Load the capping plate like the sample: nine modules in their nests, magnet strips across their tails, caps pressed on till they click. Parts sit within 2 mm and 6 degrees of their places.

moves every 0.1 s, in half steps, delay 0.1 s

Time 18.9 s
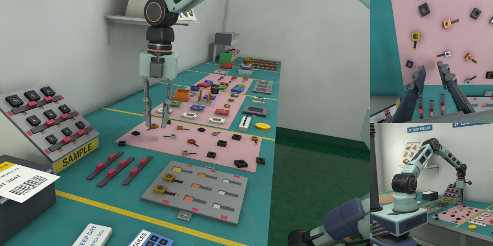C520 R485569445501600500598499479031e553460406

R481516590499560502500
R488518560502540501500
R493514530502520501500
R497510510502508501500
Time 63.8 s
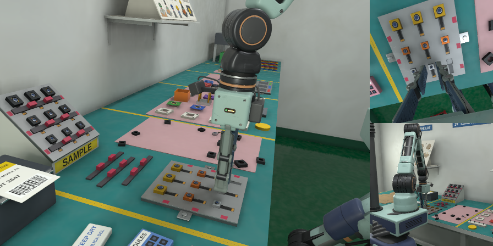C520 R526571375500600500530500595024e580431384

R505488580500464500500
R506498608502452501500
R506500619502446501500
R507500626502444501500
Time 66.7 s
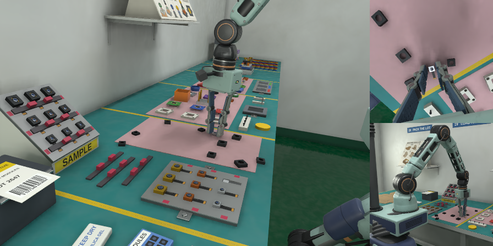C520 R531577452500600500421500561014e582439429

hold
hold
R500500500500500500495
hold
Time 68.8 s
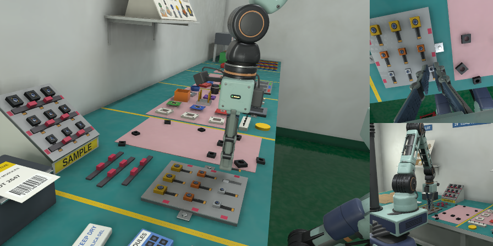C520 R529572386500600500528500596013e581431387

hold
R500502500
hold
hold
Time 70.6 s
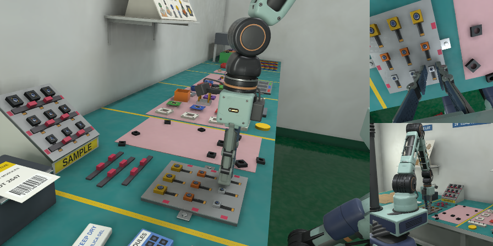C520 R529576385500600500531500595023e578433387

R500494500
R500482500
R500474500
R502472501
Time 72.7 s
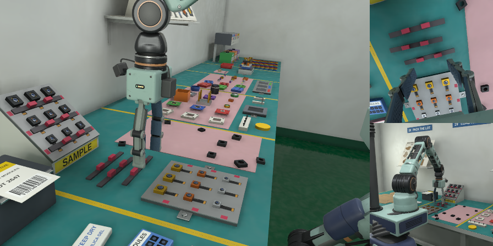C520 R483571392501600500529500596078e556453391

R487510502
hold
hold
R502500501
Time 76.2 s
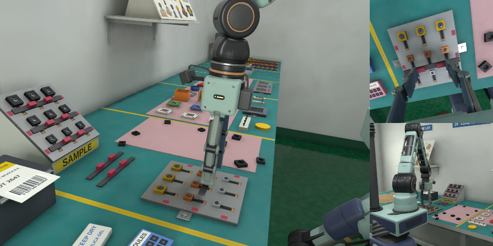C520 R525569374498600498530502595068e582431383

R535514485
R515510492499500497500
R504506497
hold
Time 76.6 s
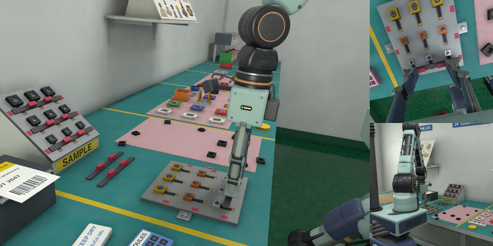C520 R531572372499600498531503595068e583430383

hold
hold
R499506502
R499512502
R498512499
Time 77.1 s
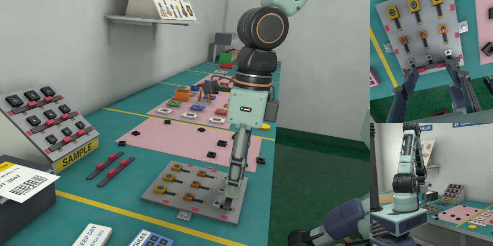C520 R531573372499600497531503595068e581431383

R500508500
R500504500
R500504500
R497502496
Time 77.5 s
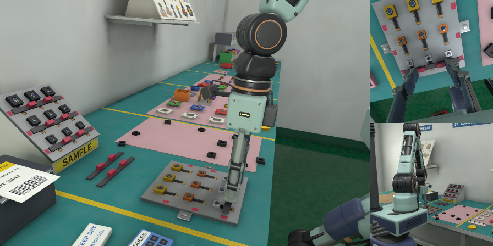C520 R531574372499600497531503595068e580432382

R500504500
hold
R500504500
hold
hold
R500500500
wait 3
R500500500500500500510
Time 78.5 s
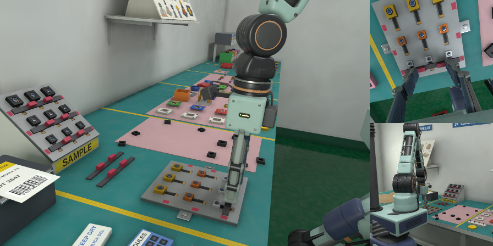C520 R531574372499600498531503595068e580432382

hold
hold
hold
R500496500
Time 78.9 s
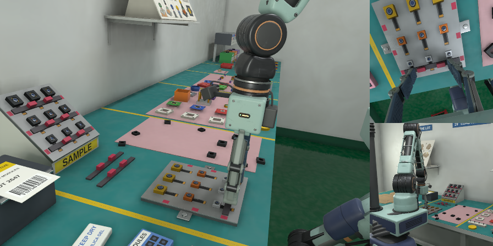C520 R531574372499600498531503595078e580432382

R500486500
R494476503
R481472506
R461476513
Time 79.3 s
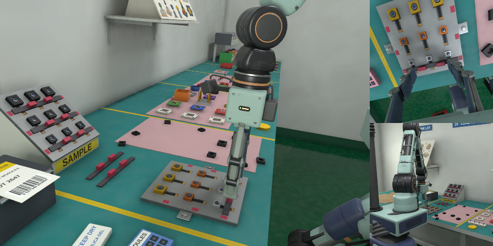C520 R529570372499600497531503595078e583430383

R431488522
R406498527
R387500532503502499500
R384500533
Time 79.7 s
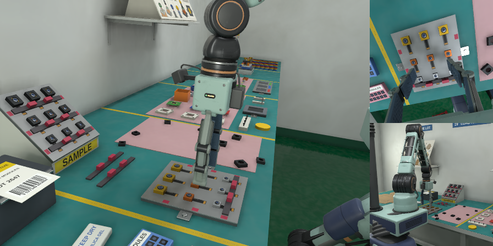C520 R510568378500600498532502595078e573437385

R383500535
R383502537
R381502536502500501500
R389506533
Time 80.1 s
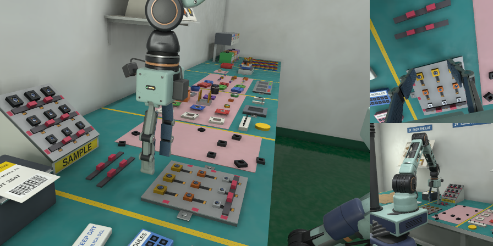C520 R485569386501600499532500595078e558451388

R412514525501502503500
R435520519
R463518510
R483512502501500503500
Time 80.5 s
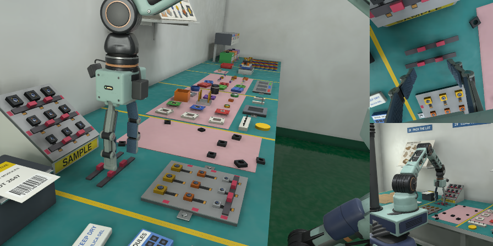C520 R470572390501600499533500594078e549464390

R496504500
hold
R500500500
hold
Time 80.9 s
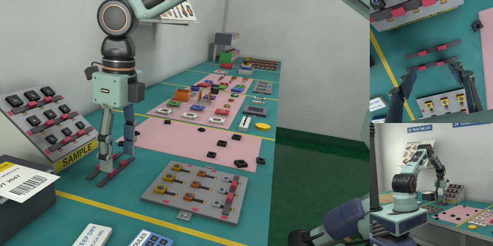C520 R470573390500600500533500594078e549464390

R500502500
R500510500
R500516500
R500520500
R500516500
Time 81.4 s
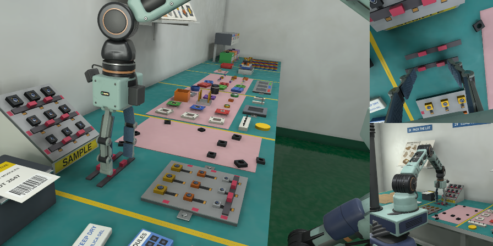C520 R470575390500600500533500594078e548466390

R500508500
hold
hold
R500500500500500500489
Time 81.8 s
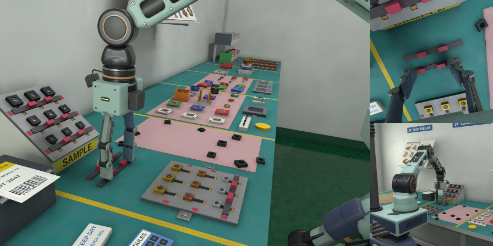C520 R470577390500600500533500594078e548466390

hold
hold
R500500500500500500497
hold
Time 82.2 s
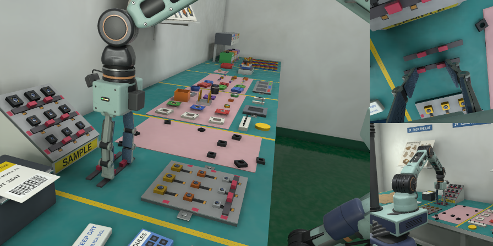C520 R470577390500600500533500594068e548466390

hold
R500500500500500500496
R500500500500500500509
hold
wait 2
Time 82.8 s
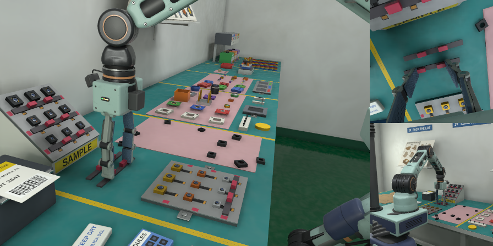C520 R470577390500600500533500594068e548466390

hold
R500484500
R503468499
R515458497
R533464490
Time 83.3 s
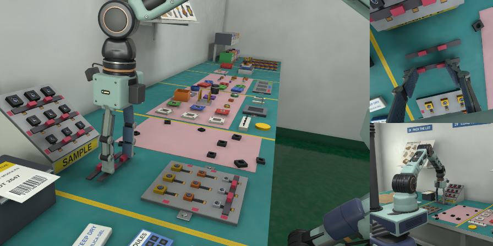C520 R471572390500600500533500594068e550462390

R561478480500498500500
R587492474
R605498470498498499500
R613500468
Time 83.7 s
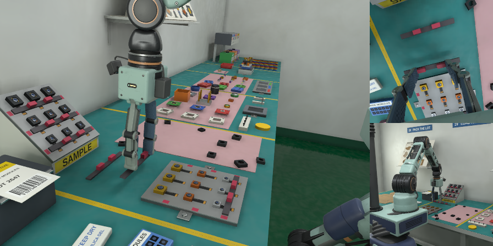C520 R488569385499600499532501595068e561447387

R618502466
R613504468498500499500
R597510473
R575514479
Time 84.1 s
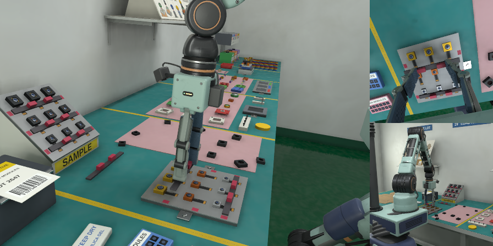C520 R512569378498600498531502595068e574436385

R543514487497498496500
R519510494
R504506500
hold
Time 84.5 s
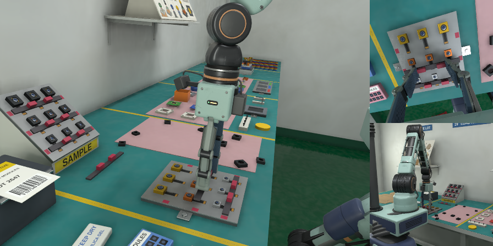C520 R518572376499600497531503595068e575435385

hold
R500500500
hold
R500506500
R500510500502502501500
R500512500
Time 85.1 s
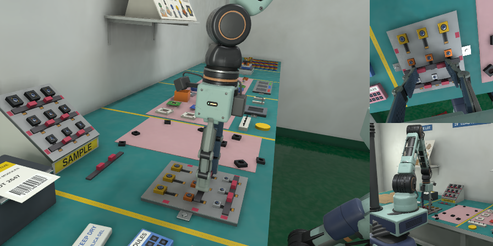C520 R518573376499600497531503595068e574435385

R500508500
R500506500
R500504500
R500504500
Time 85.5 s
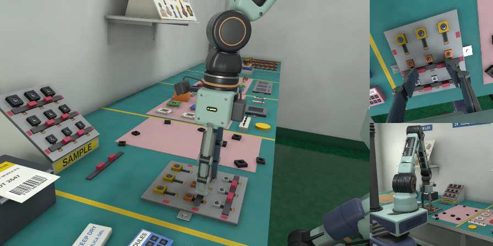C520 R518575376499600498531502595068e574436384

hold
R500504500
hold
hold
R500500500
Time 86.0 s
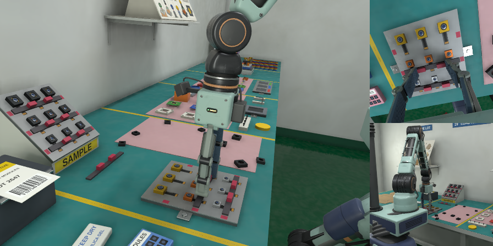C520 R518575376499600498531502595068e574436384

hold
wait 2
R500500500500500500510
hold
hold
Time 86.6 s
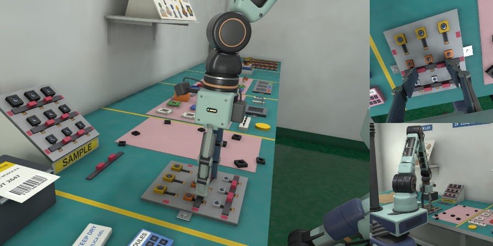C520 R518575376499600498531502595078e574436384

hold
R500496500
R500486500
R495476502
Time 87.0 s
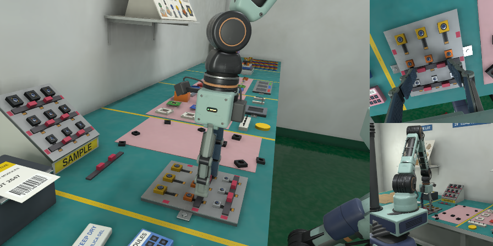C520 R518573376499600498531502595078e574435384

R483472507
R463476514
R436486522
R416498530
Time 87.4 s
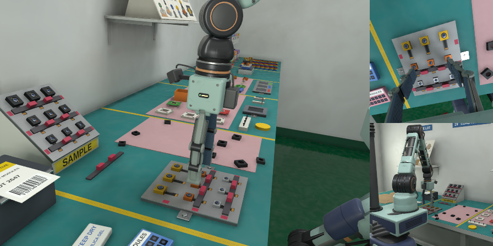C520 R510568379499600498531502595078e573436386

R401502535501498498500
R395500539
R393500538502500501500
R393500538
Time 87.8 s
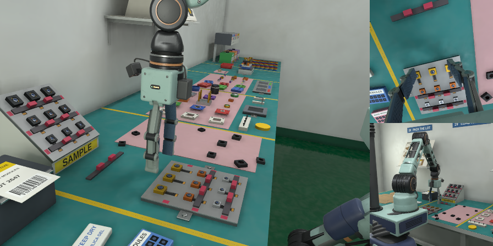C520 R488569387501600498531501595078e560449389

R393502538504500502500
R399506536
R417514528
R438518521
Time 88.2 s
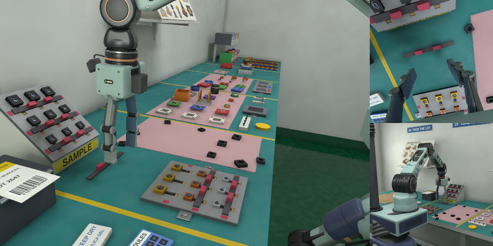C520 R467570395501600500531500595078e548467392

R465518511
R486512504
hold
hold
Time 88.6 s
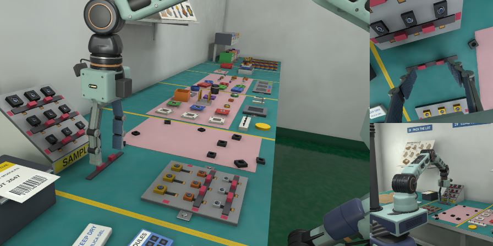C520 R463573396500600500531500595078e545472393

R498500499
hold
hold
R500508500500498500500
R498516499
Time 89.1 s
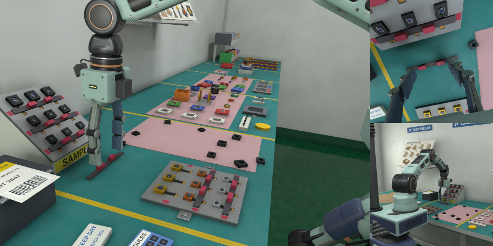C520 R462573396500600500531500595078e545473393

R498520499
R500516500
R500510500
hold
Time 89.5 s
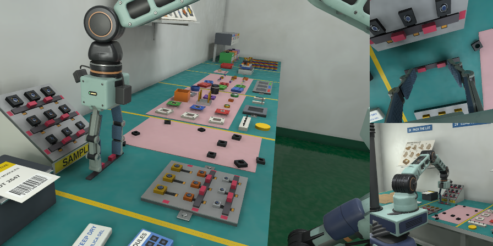C520 R462577396500600500530500595078e544475393

hold
hold
R500498500500500500489
hold
R500500500
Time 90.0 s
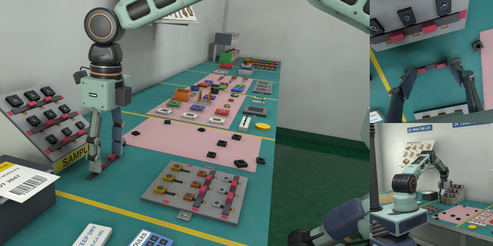C520 R462577396500600500530500595073e544475393

hold
R500500500500500500497
hold
R500500500500500500496
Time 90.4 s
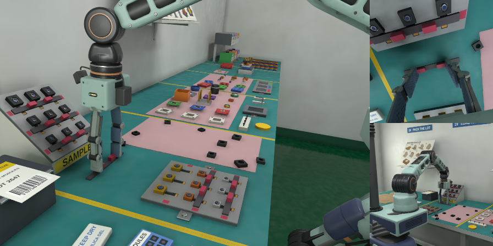C520 R462577396500600500530500595067e544475393

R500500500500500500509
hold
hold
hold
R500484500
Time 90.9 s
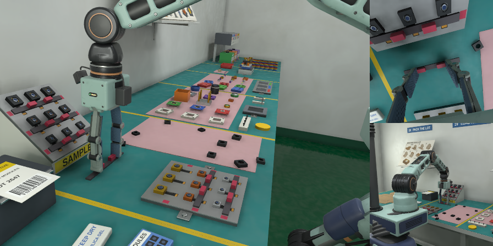C520 R462577396500600500530500595068e544475393

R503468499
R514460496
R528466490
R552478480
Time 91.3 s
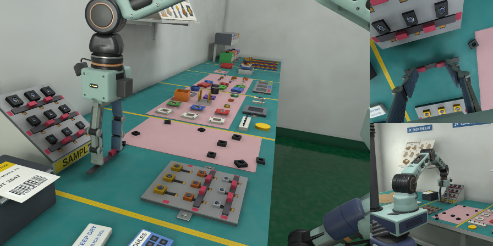C520 R464571395500600500530500595068e547467393

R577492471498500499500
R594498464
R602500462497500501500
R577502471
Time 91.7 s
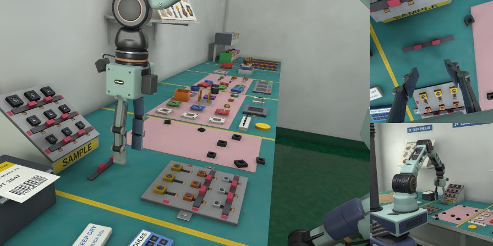C520 R481569389499600499530501595067e559450390

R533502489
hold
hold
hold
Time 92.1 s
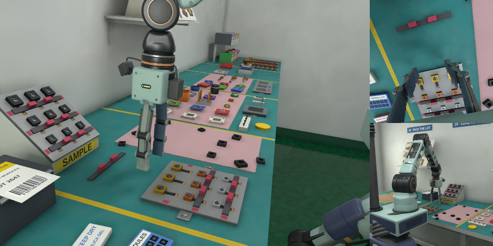C520 R488569386499600498530502595067e561448389

R484498505500500500511
R464498512
R434500526501500498500
R409504535503502499500
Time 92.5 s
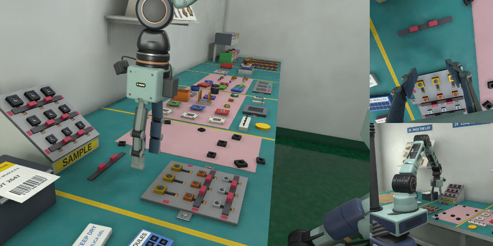C520 R483568388499600498530502595078e556453390

R409514535503502499500
R421520528
R450520516
R477514508
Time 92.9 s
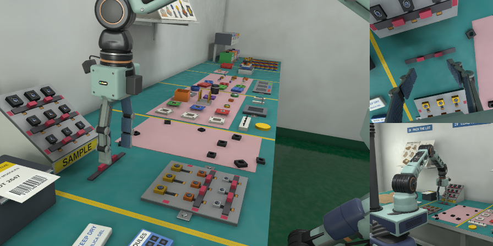C520 R465572395501600500531500595078e546470393

R494506503
hold
hold
R501498498500500500500
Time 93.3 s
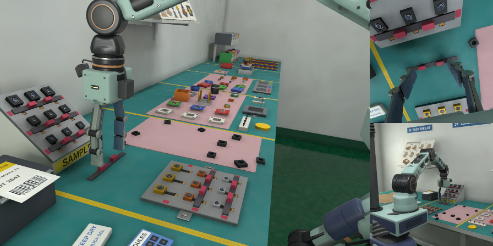C520 R463573395500600500531500595078e546471393

hold
R500502500
R500508500
R500516500
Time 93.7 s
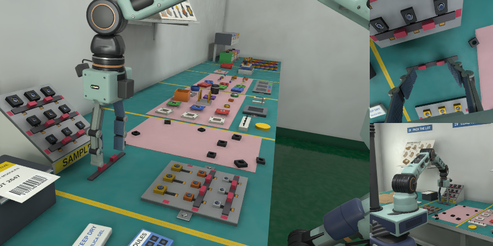C520 R463574395500600500531500595078e545471393

R500518500
R500518500
hold
R500504500
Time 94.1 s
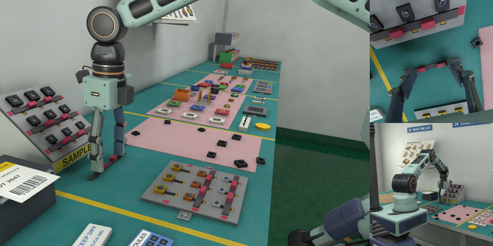C520 R463577395500600500531500595078e545473393

hold
hold
R500500500500500500489
hold
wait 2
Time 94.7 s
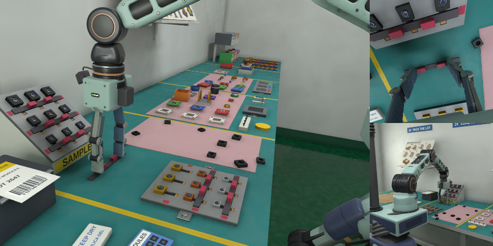C520 R463577395500600500531500595068e545473393

R500500500500500500497
hold
hold
R500484500
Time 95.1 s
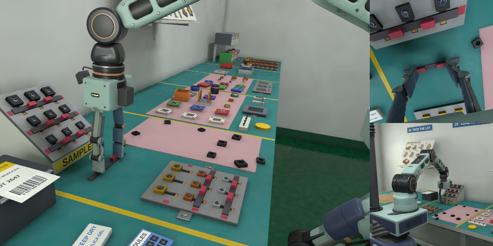C520 R463577395500600500531500595067e545473393

R501468498
R512458495
R528462490
R552476480
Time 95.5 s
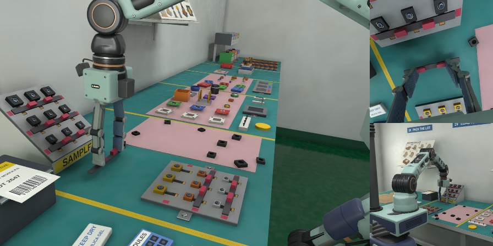C520 R465571395500600500531500595067e548466392

R574492472498500499500
R591500467
R599500465498500499500
R600500463498500499500
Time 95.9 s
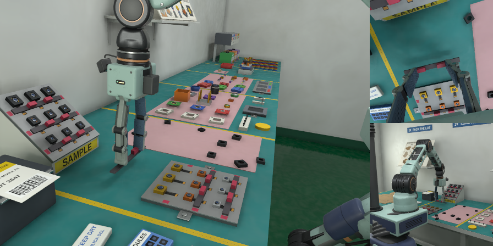C520 R482569389499600499531501595067e559450389

R597502464498500499500
R584508470498500499500
R564514478
R536516488
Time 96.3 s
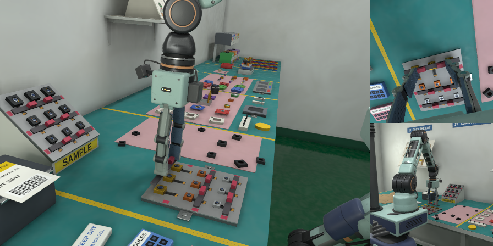C520 R501570381498600498531503595067e568440387

R516512495
hold
R502502501
R500500500498500499500
